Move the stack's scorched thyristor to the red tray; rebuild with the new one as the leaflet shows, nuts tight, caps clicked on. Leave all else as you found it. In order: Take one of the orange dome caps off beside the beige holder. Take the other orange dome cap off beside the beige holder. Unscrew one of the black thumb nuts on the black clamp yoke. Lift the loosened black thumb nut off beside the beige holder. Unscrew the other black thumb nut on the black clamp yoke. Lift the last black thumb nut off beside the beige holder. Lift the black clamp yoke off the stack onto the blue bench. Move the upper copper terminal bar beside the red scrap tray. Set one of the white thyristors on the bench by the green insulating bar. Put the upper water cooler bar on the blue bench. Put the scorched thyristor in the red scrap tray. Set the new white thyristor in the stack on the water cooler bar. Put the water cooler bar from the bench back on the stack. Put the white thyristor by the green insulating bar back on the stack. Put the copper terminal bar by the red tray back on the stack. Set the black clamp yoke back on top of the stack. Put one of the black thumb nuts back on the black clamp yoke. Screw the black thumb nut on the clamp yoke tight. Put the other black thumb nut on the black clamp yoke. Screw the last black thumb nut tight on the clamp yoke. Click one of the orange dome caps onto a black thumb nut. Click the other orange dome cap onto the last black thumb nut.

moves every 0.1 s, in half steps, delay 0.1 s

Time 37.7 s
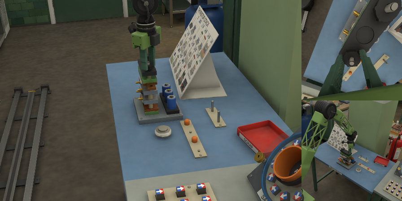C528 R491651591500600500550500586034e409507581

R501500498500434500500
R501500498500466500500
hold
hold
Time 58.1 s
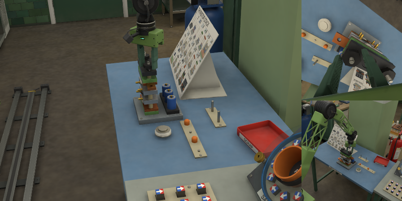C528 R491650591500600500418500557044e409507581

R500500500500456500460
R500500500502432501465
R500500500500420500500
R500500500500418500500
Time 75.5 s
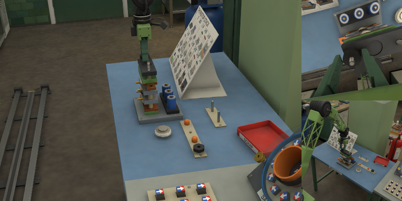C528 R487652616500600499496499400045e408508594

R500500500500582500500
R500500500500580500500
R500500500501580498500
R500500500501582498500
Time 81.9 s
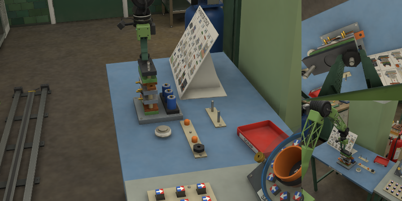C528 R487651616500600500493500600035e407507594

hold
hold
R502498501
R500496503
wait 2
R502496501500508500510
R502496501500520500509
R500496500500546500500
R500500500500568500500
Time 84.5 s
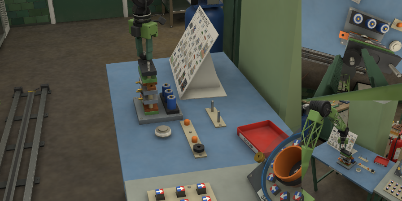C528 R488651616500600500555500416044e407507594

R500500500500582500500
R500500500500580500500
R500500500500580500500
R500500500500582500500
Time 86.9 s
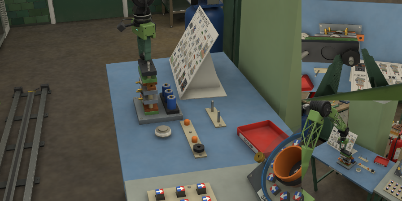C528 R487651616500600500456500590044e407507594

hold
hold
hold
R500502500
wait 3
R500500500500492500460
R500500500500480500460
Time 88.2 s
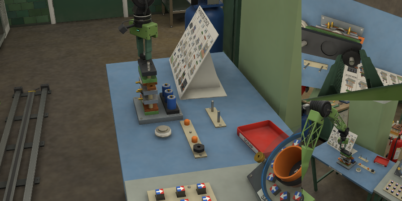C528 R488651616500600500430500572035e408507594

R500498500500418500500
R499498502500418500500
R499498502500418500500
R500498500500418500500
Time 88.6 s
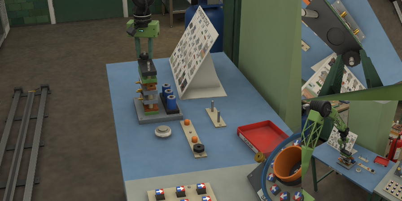C528 R487651616500600500402500518035e408507594

R500498500500418500500
R500498500500418500500
R500498500500420500500
R500498500500420500500
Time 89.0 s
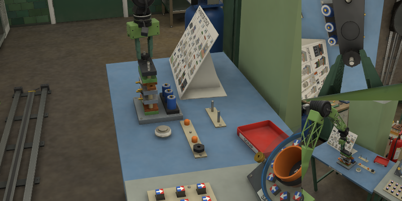C528 R487651616500600500410500457035e408507594

R500498500500418500500
R500498500500418500500
R502498501500418500500
R502498501500418500500
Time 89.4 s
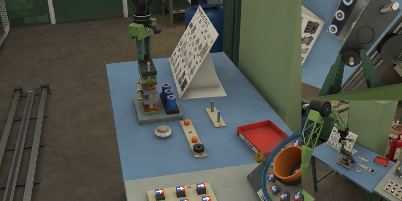C528 R487651616500600500458500409035e407507594

R502498501500418500500
R502498501500418500500
R502498501500420500500
R502498501500420500500
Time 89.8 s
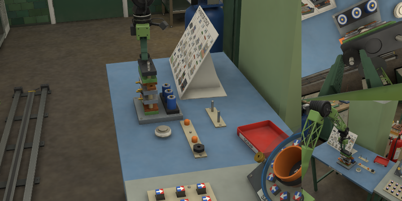C528 R487651616500600500518500402035e407507594

R502498501500418500500
R500498503500418500500
R500498503500418500500
R500498503500418500500
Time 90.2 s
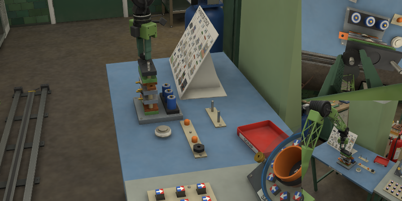C528 R487651616500600500566500425035e407507594

R500498503500418500500
R500498503500418500500
R500498503500418500500
R500498503500420500500
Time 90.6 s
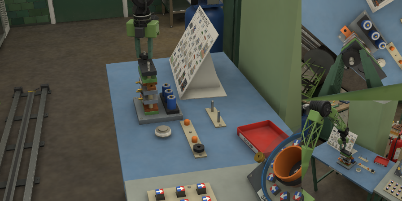C528 R487651616500600500597500477035e407507594

R500498503500420500500
R500498503500418500500
R499498502500418500500
R499498502500418500500
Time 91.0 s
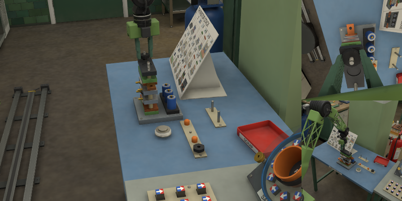C528 R488651616500600500593500537035e407507594

R499498502500418500500
R499498502500418500500
R499498502500420500500
R499498502500420500500
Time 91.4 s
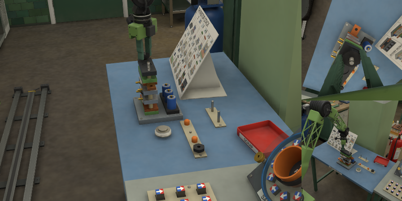C528 R488651616500600500547500588035e407507594

R499498502500418500500
R499498502500428500500
R499498502500460500500
R499498502500488500500
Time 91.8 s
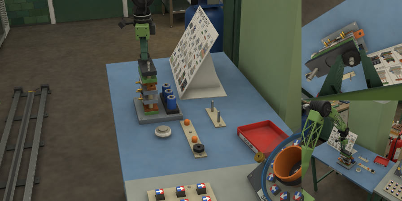C528 R488651616500600500495500600035e407507594

R499498502500498500500
hold
hold
R499498502500508500510
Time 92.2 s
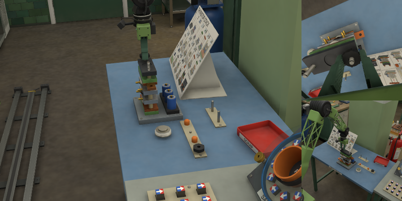C528 R488651616500600500492500600035e407507594

R499498502500522500509
R499498502500546500500
R500500500500570500500
R500502500500580500500
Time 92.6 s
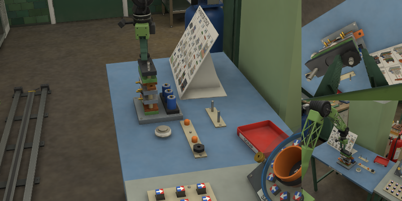C528 R487651616500600500510500600044e407507594

R500500500500582500500
R500500500500582500500
R500500500500582500500
R500500500500582500500
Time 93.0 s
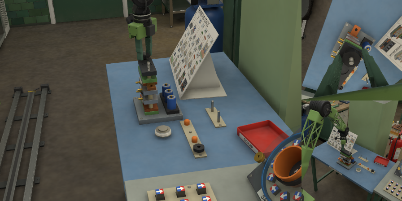C528 R487651616500600500571500570044e407507594

R500500500500580500500
R500500500500580500500
R500500500500582500500
R500500500500582500500
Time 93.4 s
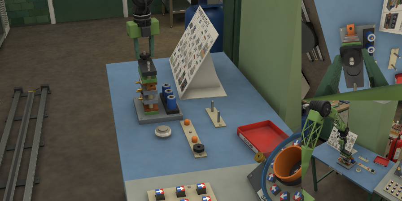C528 R487651616501600500597499524044e407507594

R500500500500582500500
R500500500500580500500
R500500500500580500500
R500500500500582500500
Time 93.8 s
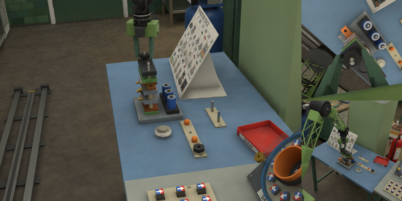C528 R487651616501600500593499464044e407507594

R500500500500582500500
R500500500500582500500
R500500500500582500500
R500500500500580500500
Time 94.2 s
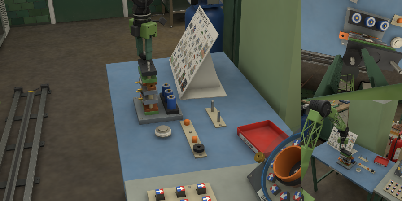C528 R487651616500600499555499416044e407507594

R500500500500580500500
R500500500500582500500
R500500500500582500500
R500500500500582500500
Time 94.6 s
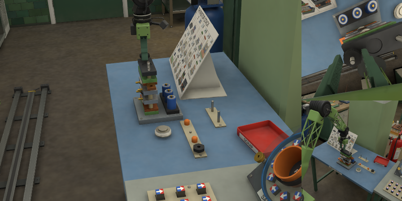C528 R487651616500600499488499401044e407507594

R500500500500580500500
R500500500501580498500
R500500500501582498500
R498500499500582500500
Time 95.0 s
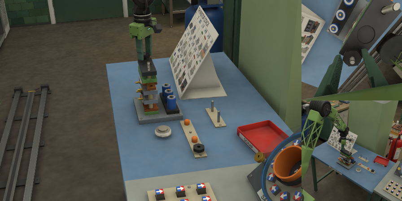C528 R487651616500600500439500421044e407507594

R500500500500582500500
R500500500500582500500
R500500500500580500500
R500500500500580500500
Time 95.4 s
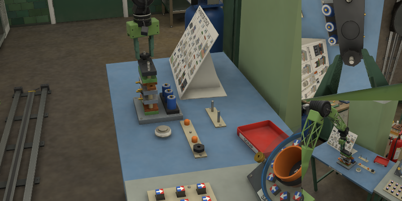C528 R487651616500600500404500471044e407507594

R500500500500582500500
R500500500500582500500
R500500500500580500500
R500500500500580500500
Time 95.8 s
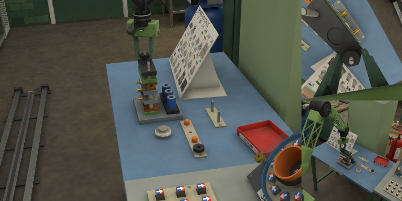C528 R487651616500600500405500531044e407507594

R500500500500582500500
R500500500500582500500
R500500500500572500500
R500500500500540500500
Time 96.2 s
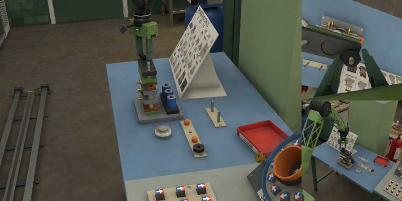C528 R487651616500600500441500580044e407507594

R500500500500512500500
R500500500
hold
R500500500500496500460
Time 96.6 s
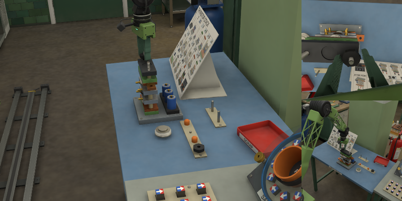C528 R487651616500600500456500590044e407507594

R500500500500490500460
R500500500500476500460
R499500502500450500500
R500500500500428500500
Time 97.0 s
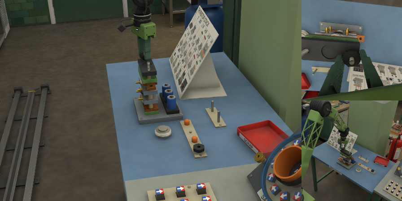C528 R487651616500600500444500583035e407507594

R499500502500420500500
R499500502500418500500
R499500502500418500500
R499500502500418500500
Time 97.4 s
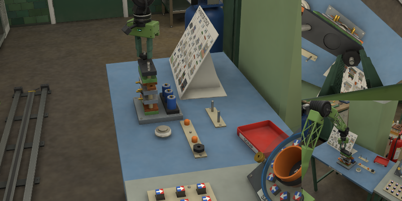C528 R487651616500600500410500544034e407507594

R499500502500418500500
R499500502500418500500
R499500502500418500500
R499500502500418500500
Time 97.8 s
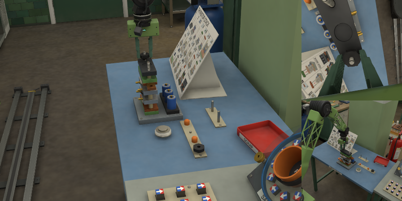C528 R487651616500600500401500484034e407507594

R499500502500418500500
R499500502500418500500
R499500502500418500500
R499500502500418500500
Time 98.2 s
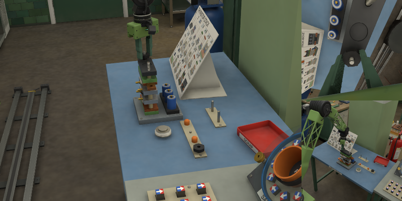C528 R487651616500600500434500425034e407507594

R499500502500418500500
R499500502502418501500
R499500502502418501500
R499500502500418500500
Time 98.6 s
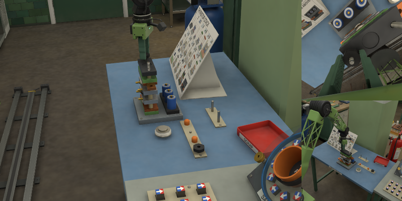C528 R487651616500600500482500402034e407507594

R499500502500418500500
R499500502500418500500
R499500502500418500500
R499500502500418500500
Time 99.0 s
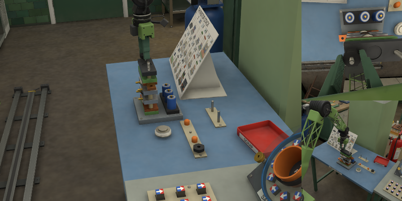C528 R487651616500600500549499413034e407507594

R499500502500418500500
R499500502500418500500
R499500502500418500500
R499500502500418500500
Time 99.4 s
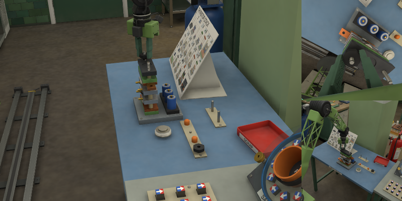C528 R487651616501600500587499451034e407507594

R499500502500418500500
R499500502500418500500
R499500502500418500500
R499500502500418500500
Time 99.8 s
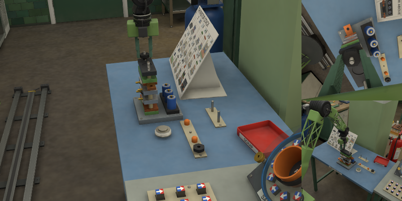C528 R487651616501600500598499518034e407507594

R499500502500420500500
R499500502500420500500
R499500502500418500500
R499500502500418500500
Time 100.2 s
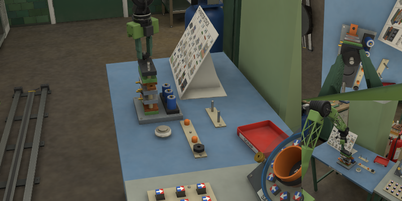C528 R487651616500600500575500566034e407507594

R499500502500418500500
R499500502500418500500
R499500502500418500500
R499500502500434500500
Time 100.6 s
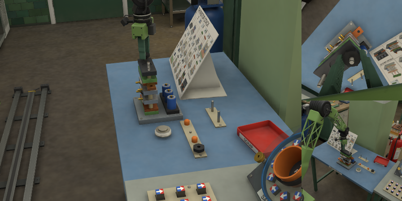C528 R487651616500600500515500599034e407507594

R499500502500466500500
hold
hold
R499500502500508500510
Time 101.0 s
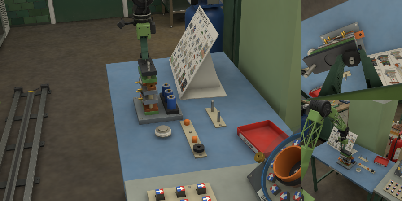C528 R487651616500600500493500600034e407507594

R499500502500520500500
R499500502500546500500
R500500500500570500500
R501500498500580500500
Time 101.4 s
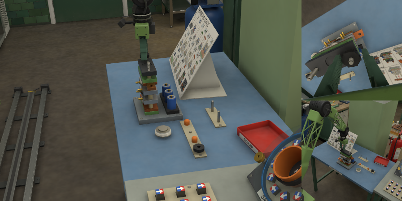C528 R487651616500600500510500600044e407507594

R501500498500582500500
R500500500500582500500
R500500500500582500500
R500500500500580500500
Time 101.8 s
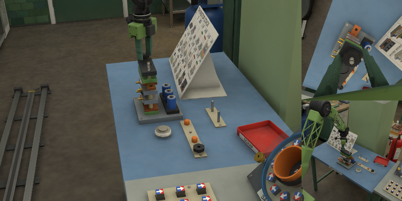C528 R487651616500600500565500576044e407507594

R500500500500580500500
R500500500500582500500
R500500500500582500500
R500500500500582500500
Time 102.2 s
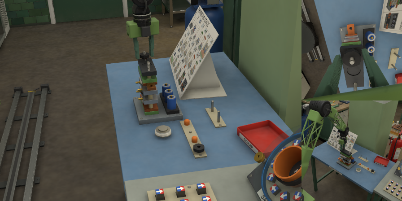C528 R487651616501600500599499516044e407507594

R500500500500580500500
R500500500500580500500
R500500500500582500500
R500500500500582500500
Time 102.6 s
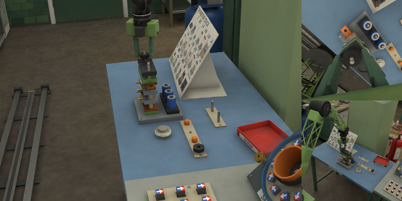C528 R487651616501600500590499457044e407507594

R500500500500582500500
R500500500500582500500
R500500500500580500500
R500500500500580500500
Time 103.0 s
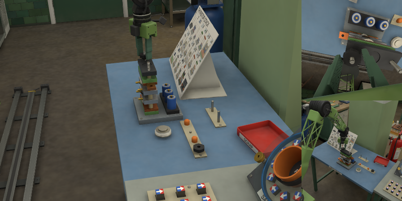C528 R487650616500600500554499416044e407507594

R500500500500582500500
R500500500500582500500
R500500500500580500500
R500500500500580500500
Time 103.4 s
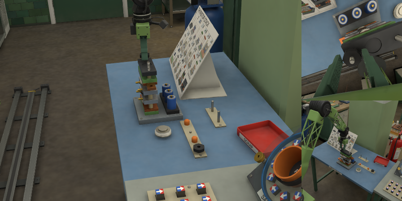C528 R487650616500600499489499401044e407507594

R500500500500582500500
R500500500500582500500
R500500500500582500500
R500500500501582498500
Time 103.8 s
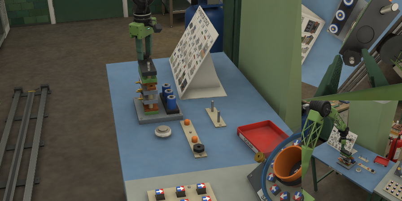C528 R487650616500600499439499421044e407507594

R500500500501580498500
R500500500500580500500
R500500500500582500500
R500500500500582500500
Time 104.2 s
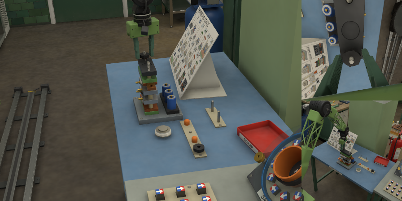C528 R487650616500600500405500470044e407507594

R500500500500582500500
R502502501500582500500
R500500500500580500500
R500498500500580500500
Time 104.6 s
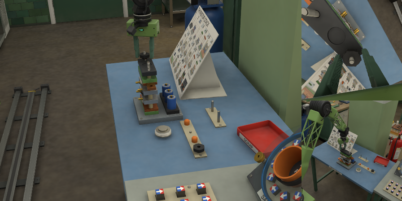C528 R488651616500600500405500532044e407507594

R500500500500582500500
R500502500500582500500
R500500500500570500500
R500500500500540500500
